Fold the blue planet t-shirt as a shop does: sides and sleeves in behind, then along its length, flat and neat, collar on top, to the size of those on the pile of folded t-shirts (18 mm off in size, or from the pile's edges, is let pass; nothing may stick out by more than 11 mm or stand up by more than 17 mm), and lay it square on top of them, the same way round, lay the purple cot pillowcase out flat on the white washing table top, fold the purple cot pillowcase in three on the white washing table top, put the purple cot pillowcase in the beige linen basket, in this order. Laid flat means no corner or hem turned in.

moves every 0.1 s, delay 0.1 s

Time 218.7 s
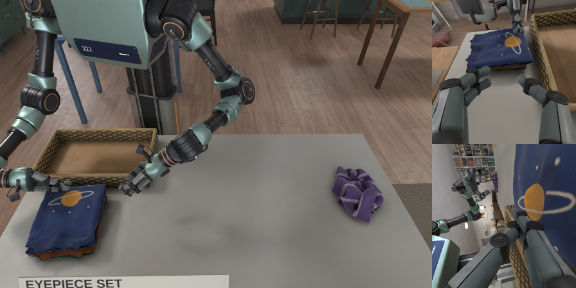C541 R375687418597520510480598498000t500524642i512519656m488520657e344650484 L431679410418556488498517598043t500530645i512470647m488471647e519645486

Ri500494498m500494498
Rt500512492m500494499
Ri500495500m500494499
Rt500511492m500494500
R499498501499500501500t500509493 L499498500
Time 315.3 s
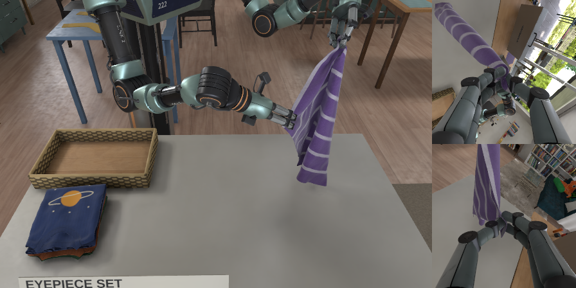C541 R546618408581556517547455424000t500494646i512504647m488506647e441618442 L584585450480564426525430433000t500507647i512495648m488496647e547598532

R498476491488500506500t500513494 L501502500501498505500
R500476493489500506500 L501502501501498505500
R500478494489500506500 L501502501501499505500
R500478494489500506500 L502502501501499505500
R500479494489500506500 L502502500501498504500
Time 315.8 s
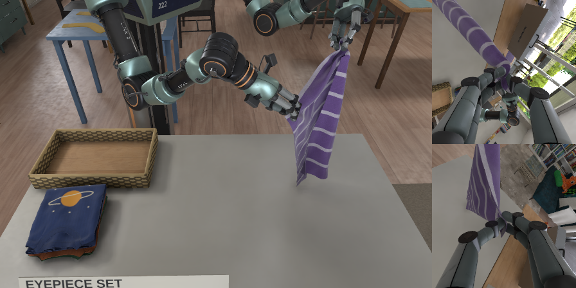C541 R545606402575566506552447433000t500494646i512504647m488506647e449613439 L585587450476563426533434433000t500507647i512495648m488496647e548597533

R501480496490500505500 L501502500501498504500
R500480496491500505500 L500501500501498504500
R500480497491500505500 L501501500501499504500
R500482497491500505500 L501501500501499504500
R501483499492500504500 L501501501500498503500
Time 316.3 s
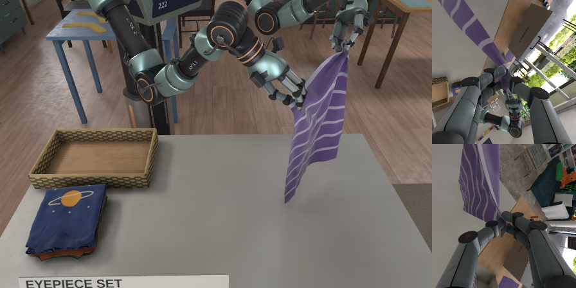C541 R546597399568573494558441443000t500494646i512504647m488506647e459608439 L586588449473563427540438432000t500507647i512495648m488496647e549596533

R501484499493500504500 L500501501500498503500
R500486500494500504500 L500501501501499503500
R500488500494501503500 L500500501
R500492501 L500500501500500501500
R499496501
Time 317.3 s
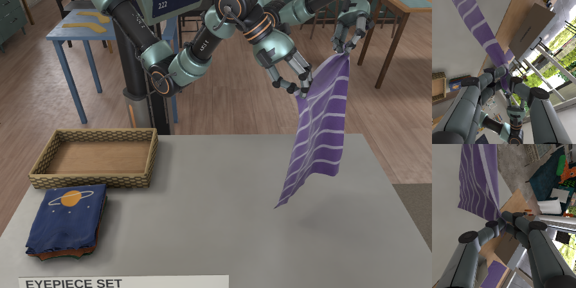C541 R546589398563576483562438451000t500494646i512504647m488506647e468604442 L587589449471562427544441433000t500507647i512495648m488496647e550595533

hold
hold
L498498500
hold
hold
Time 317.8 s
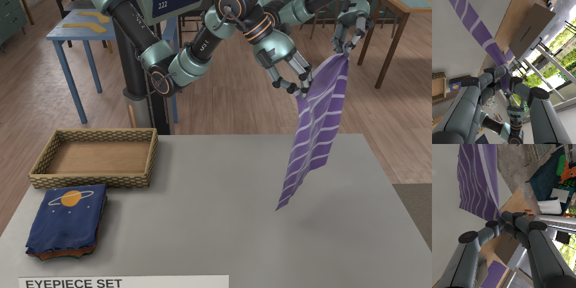C541 R546589398563576483562438451000t500494646i512504647m488506647e468604442 L587589449471562427544441433000t500507647i512495648m488496647e550595533

hold
hold
hold
hold
hold
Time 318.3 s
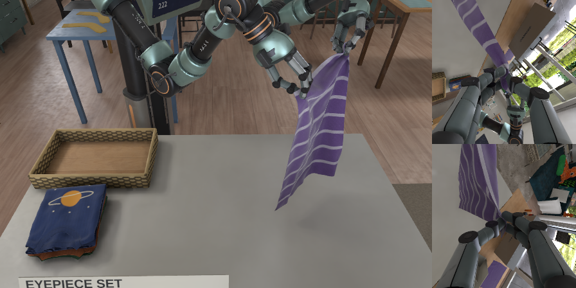C541 R546589398563576483562438451000t500494646i512504647m488506647e468604442 L587589449471562427544441433000t500507647i512495648m488496647e550595533

hold
hold
hold
hold
hold
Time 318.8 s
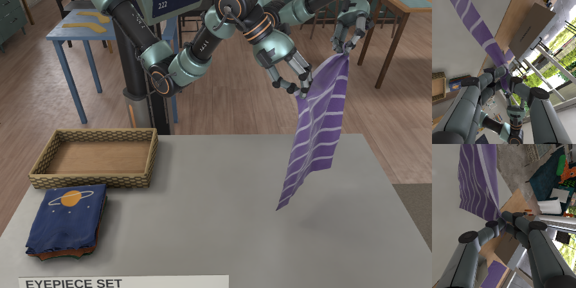C541 R546589398563576483562438451000t500494646i512504647m488506647e468604442 L587589449471562427544441433000t500507647i512495648m488496647e550595533

hold
hold
hold
hold
hold
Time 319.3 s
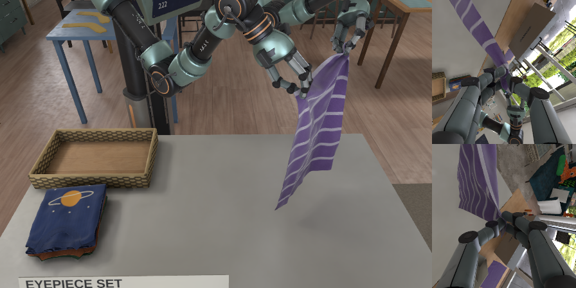C541 R546589398563576483562438451000t500494646i512504647m488506647e468604442 L587589449471562427544441433000t500507647i512495648m488496647e550595533

hold
hold
hold
hold
hold
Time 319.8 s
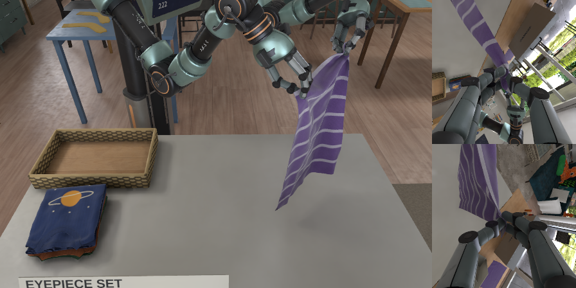C541 R546589398563576483562438451000t500494646i512504647m488506647e468604442 L587589449471562427544441433000t500507647i512495648m488496647e550595533

hold
hold
hold
hold
hold
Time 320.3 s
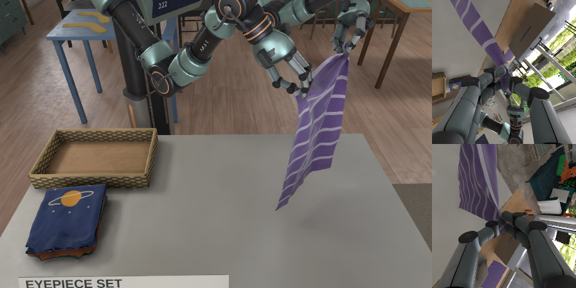C541 R546589398563576483562438451000t500494646i512504647m488506647e468604442 L587589449471562427544441433000t500507647i512495648m488496647e550595533

hold
hold
hold
hold
hold
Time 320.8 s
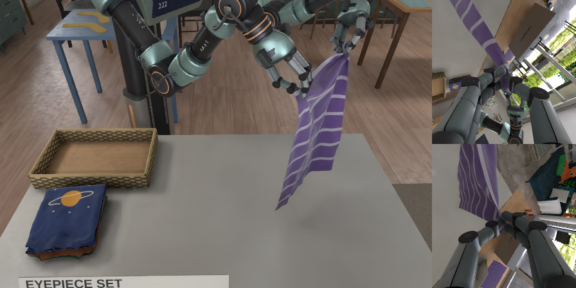C541 R546589398563576483562438451000t500494646i512504647m488506647e468604442 L587589449471562427544441433000t500507647i512495648m488496647e550595533

hold
hold
hold
hold
hold
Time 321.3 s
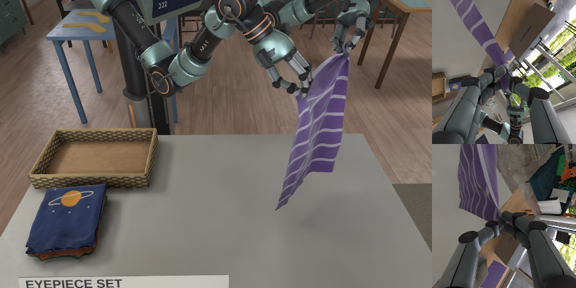C541 R546589398563576483562438451000t500494646i512504647m488506647e468604442 L587589449471562427544441433000t500507647i512495648m488496647e550595533

hold
hold
hold
hold
hold
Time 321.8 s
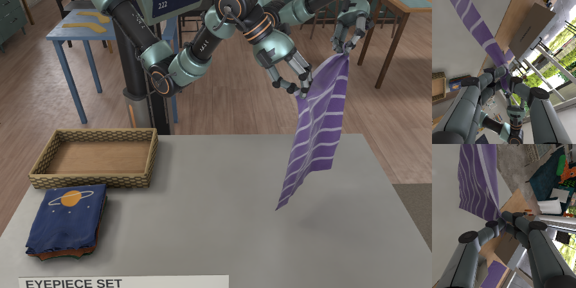C541 R546589398563576483562438451000t500494646i512504647m488506647e468604442 L587589449471562427544441433000t500507647i512495648m488496647e550595533

hold
B501503495
B502508486
B504514474
B506520464
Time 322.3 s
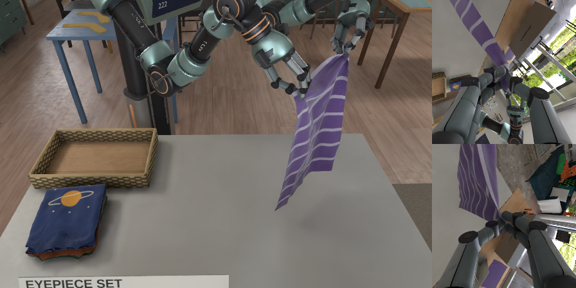C541 R545589397562576482561438450000t500494646i512504647m488506647e468604442 L586589447470562427543441432000t500507647i512495648m488496647e551595532

B508526454
B510531445
B512535436
B513539430
B514543423
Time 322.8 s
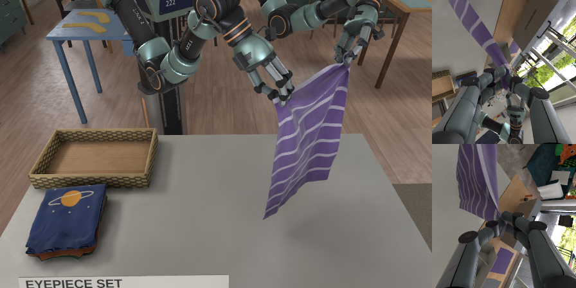C541 R533589390558576472551438440000t500494646i512504647m488506647e464604447 L582589432458562433531441426000t500507647i512495648m488496647e561595521

B515545418
B516546416
B516546417
B517547415
B516545418
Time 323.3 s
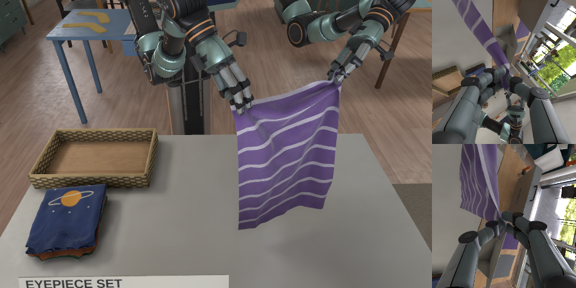C541 R513589383549576458535438429000t500494646i512504647m488506647e460604457 L571589411443562446511441420000t500507647i512495648m488496647e575595500

B515543421
B513539428
B512537433
B511532441
B509527451
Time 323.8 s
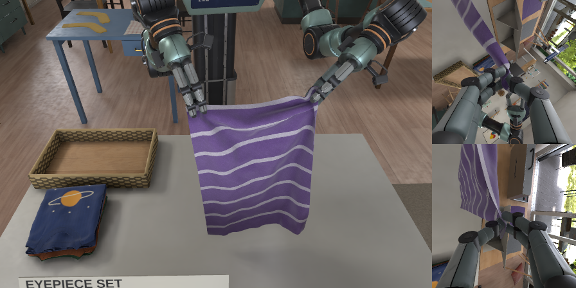C541 R488589381535576445512438422000t500494646i512504647m488505647e459604466 L552589391429562466487441420000t500507647i512495648m488496647e581595478

B507521461
B504516471
B503510482
hold
hold
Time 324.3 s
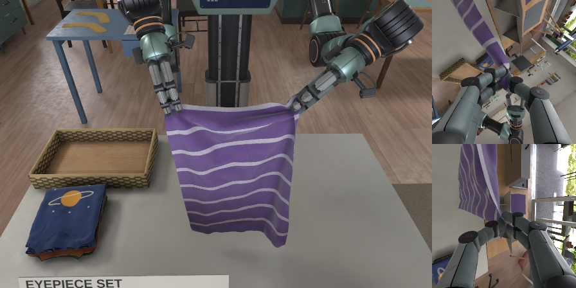C541 R477589382527576441502439421000t500494646i512504647m488505647e460604471 L542589384425562475477441423000t500507647i512495648m488496647e582595466

hold
hold
hold
hold
hold
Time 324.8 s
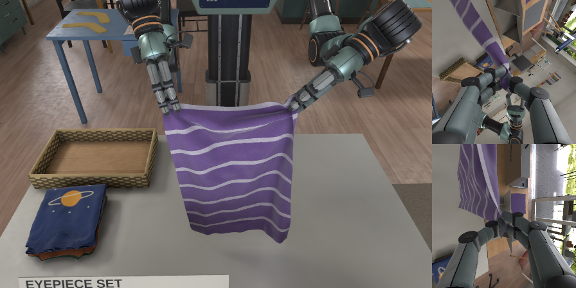C541 R476589383527576441502438421000t500494646i512504647m488505647e460604471 L541589384425562475477441423000t500507647i512495648m488496647e582595466

hold
hold
hold
hold
hold
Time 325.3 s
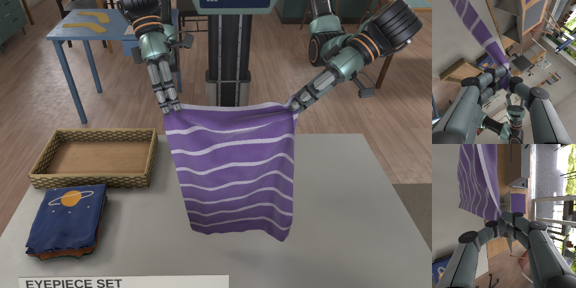C541 R476589383527576441502438421000t500494646i512504647m488505647e460604471 L541589384425562475477441423000t500507647i512495648m488496647e582595466

hold
hold
hold
hold
hold
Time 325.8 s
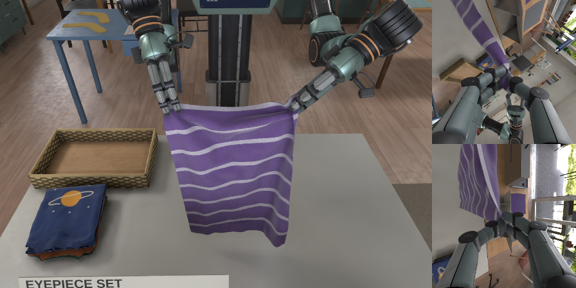C541 R476589383527576441502438421000t500494646i512504647m488505647e460604471 L541589384425562475477441423000t500507647i512495648m488496647e582595466

hold
hold
hold
hold
hold
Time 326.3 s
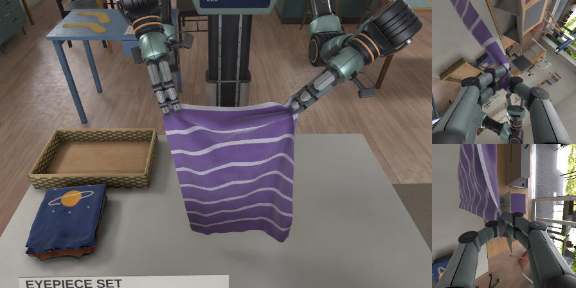C541 R476589383527576441502438421000t500494646i512504647m488505647e460604471 L541589384425562475477441423000t500507647i512495648m488496647e582595466

hold
hold
hold
hold
hold
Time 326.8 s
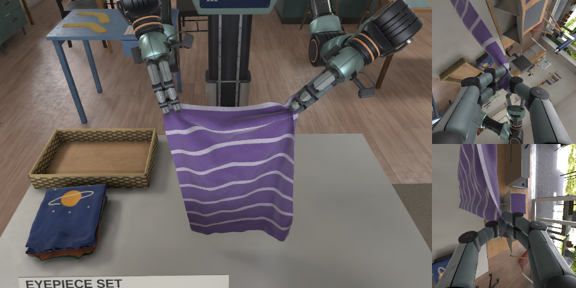C541 R476589383527576441502438421000t500494646i512504647m488505647e460604471 L541589384425562475477441423000t500507647i512495648m488496647e582595466

hold
hold
hold
hold
hold
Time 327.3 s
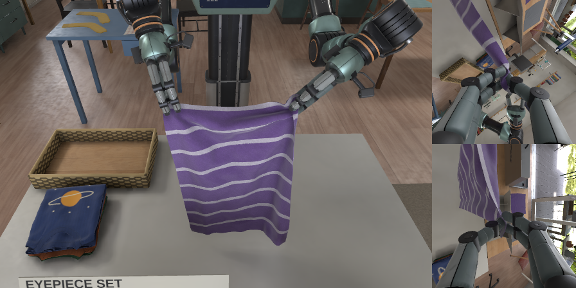C541 R476589383527576441502438421000t500494646i512504647m488505647e460604471 L541589384425562475477441423000t500507647i512495648m488496647e582595466

hold
hold
R500501497499500500500 L501501497499498500500
R501502491498500500500 L502504492498497501500
R502504486498500500500 L503507488497495502500
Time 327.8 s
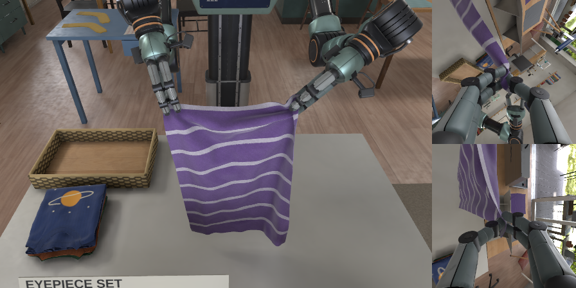C541 R476589382527576441502438421000t500494646i512504647m488505647e460604471 L541589383426562474477441423000t500507647i512495648m488496647e582595466

R503504484497499500500 L503508485496494502500
R503505482496499500500 L503509483496493502500
R502505480496500500500 L504509482496493502500
R502506480496500500500 L504509482496492502500
R503505480496499500500 L504509482495492502500
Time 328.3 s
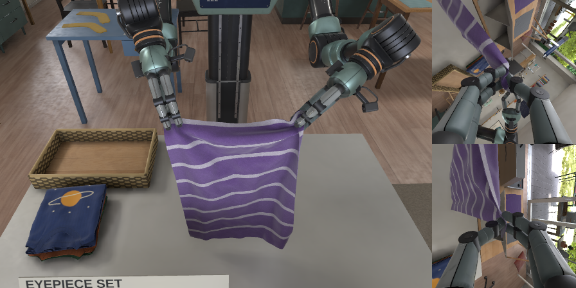C541 R478592373528573438503435424000t500494646i512504647m488505647e460602469 L543594375427557464487436425000t500507647i512495648m488496647e582597467

R503505481496499499500 L503509483495493502500
R502505483496500499500 L503508485496494502500
R501504486497500500500 L502507487497494501500
R501503489497500500500 L502505490497495501500
R501500494 L501502494
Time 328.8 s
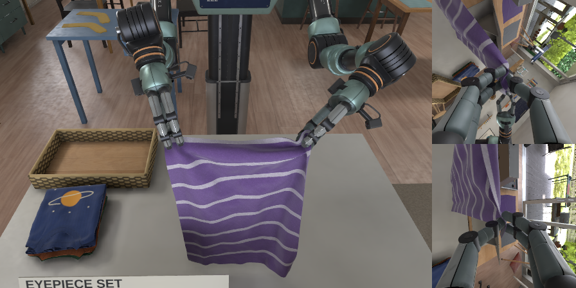C541 R479595363529569434503430428000t500494646i512504647m488505647e460600467 L545598366429552452497431428000t500507647i512495648m488496647e582598468

L501500499
hold
hold
hold
hold
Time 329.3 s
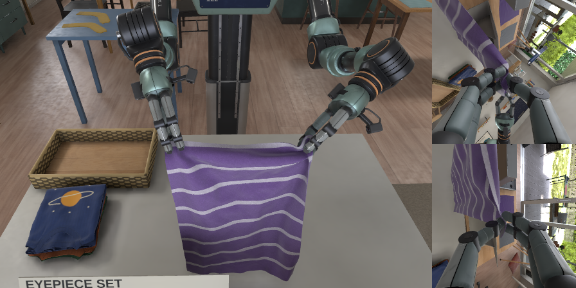C541 R479596361529568433503429430000t500494646i512504647m488505647e460600467 L545599363431551449500429429000t500507647i512495648m488496647e582598468

hold
hold
hold
hold
hold
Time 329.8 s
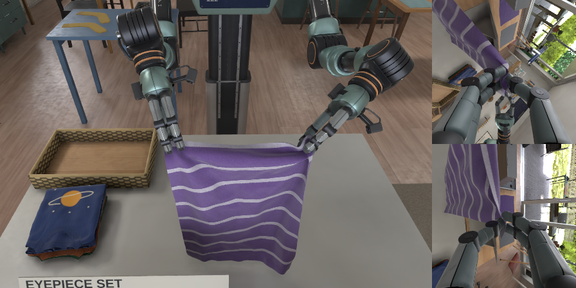C541 R479596361529568433503429430000t500494646i512504647m488505647e460600467 L545600363431551449500429429000t500507647i512495648m488496647e582598468

hold
hold
R499501505 L499500505
R499503508 L499502509
R499504512 L499504512
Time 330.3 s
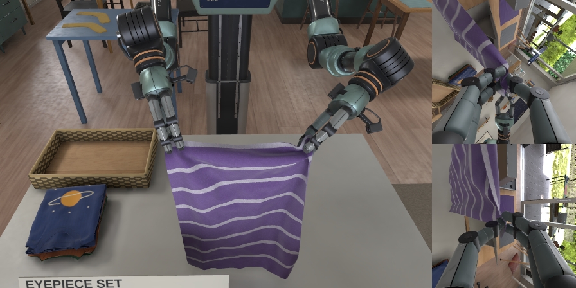C541 R479596361529568433503429430000t500494646i512504647m488505647e460600467 L545600364431551449500429429000t500507647i512495648m488496647e582598468

R499504513 L500505513500501500500
R500506515 L500506515
R500508516 L500508516500501500500
R499509517 L499509517500501500500
R499510519 L499510518
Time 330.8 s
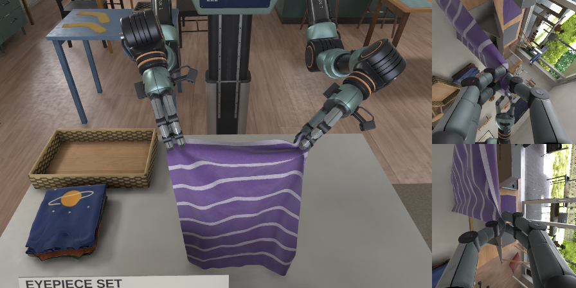C541 R479599367529568432503429430000t500494646i512504647m488505647e461605472 L545603370430551450499429429000t500507647i512495648m488496647e582604473

R499511521 L499511521500502500500
R499512521 L499512522
R499513522501500500500 L499513523
R499516524 L498515524501501500500
R499517525501500500500 L498517524
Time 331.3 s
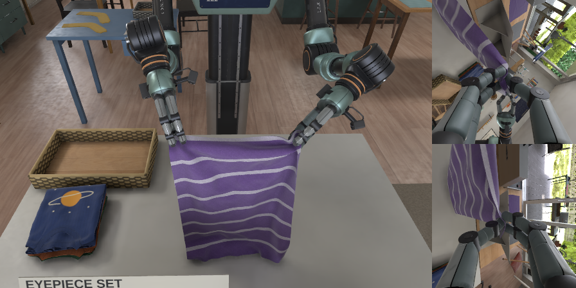C541 R478606377529568433503429429000t500494646i512504647m488505647e461613481 L545610380429551451498429429000t500507647i512495648m488496647e583611482

R498520527 L498520526502501500500
R498520527502500500500 L499521527
R499522528 L499521528501501500500
R499521528 L499521528501501500500
R499522528501500500500 L499521527
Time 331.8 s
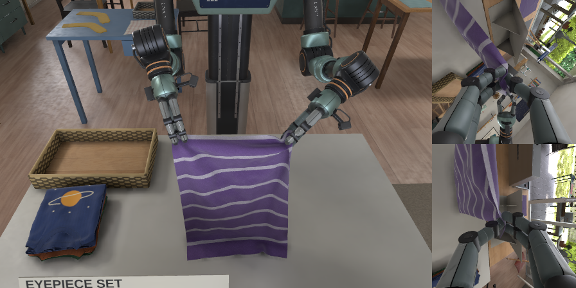C541 R478616390529570434503431428000t500494646i512504647m488505647e461620495 L544620393429552453497431428000t500507647i512495648m488496647e584618495

R499522527502500500500 L499522527501500500500
R499522527 L498522527502500500500
R498520526501500500500 L498521526
R498521526 L498521526
R499520524501499500500 L499520525501500500500
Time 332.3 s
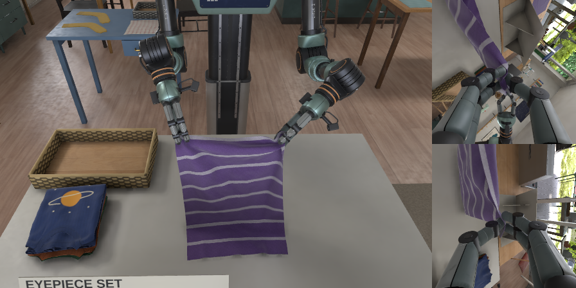C541 R477628404528571436503432426000t500494646i512504647m488505647e461625511 L543631406429554455497433426000t500507647i512495648m488496647e585624509

R499519523501499500500 L499519523
R499519522501500501500 L499518522501499500500
R499517520 L499517520
R499515519501500500500 L499515518501500500500
R499512516 L499512515
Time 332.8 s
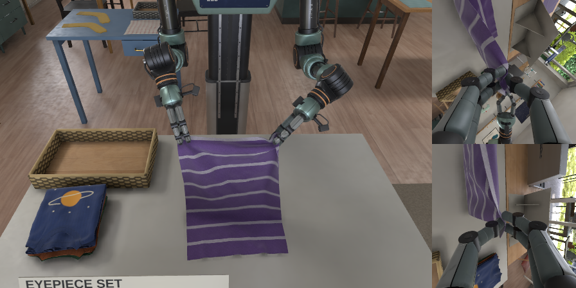C541 R477638415528572437503434425000t500494646i512504647m488505647e462627525 L543642417429554455498434425000t500507647i512495648m488496647e585626522

R499508510 L499508510
hold
hold
hold
hold
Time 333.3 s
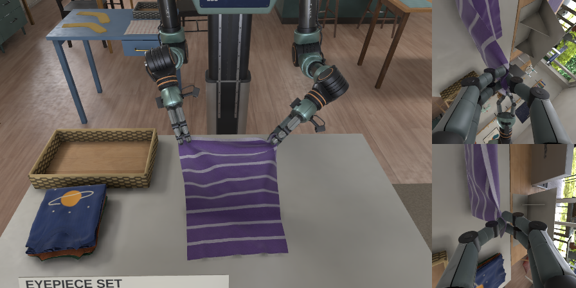C541 R477642419529573437503434425000t500494646i512504647m488505647e461627530 L543645421429554455497434425000t500507647i512495648m488496647e585626526

hold
L500498502500499500500
hold
hold
hold
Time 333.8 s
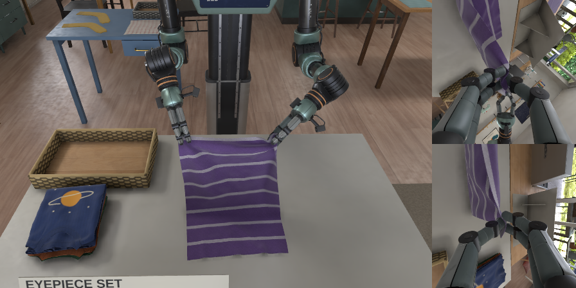C541 R477642419529573438503434425000t500494646i512504647m488505647e461627530 L543645421429555455498435424000t500507647i512495648m488496647e585626526

hold
hold
hold
hold
hold
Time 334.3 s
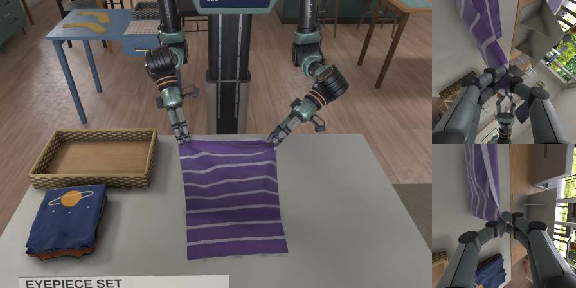C541 R477642419529573438503434425000t500494646i512504647m488505647e461627530 L543645421429555455498435424000t500507647i512495648m488496647e585626526

hold
hold
R499504506501500500500 L499504506
R499509511 L499509511501499500500
R499512515501500500500 L499512515
